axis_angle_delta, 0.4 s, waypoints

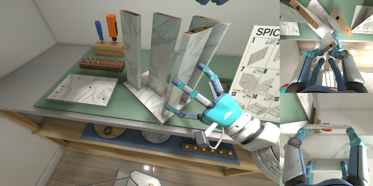R 385 -33 162, 59 81 -1, 58 -41 71, 126, tips 0 -70 123, 70 0 124, 0 70 124, -69 0 124. L 397 -16 355, -1 1 -100, 82 -57 -1, 19, tips 0 16 123, 16 0 123, 0 -16 123, -16 0 123. Base. Head 17 48. Camera 152 24 372, 64 20 -74, 30 -95 0

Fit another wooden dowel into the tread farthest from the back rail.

right position: -2.9 -4.1 0.5; gripper: 12.6; thumb: 0.0 -1.7 -0.8; index: 1.6 0.0 -0.9; middle: 0.0 1.7 -0.9; ring: -1.7 0.0 -0.9
left position: 0.0 0.0 -0.1; rotation: 0.88 -0.22 -0.42 0.1; gripper: 1.9; thumb: 0.0 0.0 0.0; index: 0.0 0.0 0.0; middle: 0.0 0.0 0.0; ring: 0.0 0.0 0.0
base: 0.0 0.0 0.0
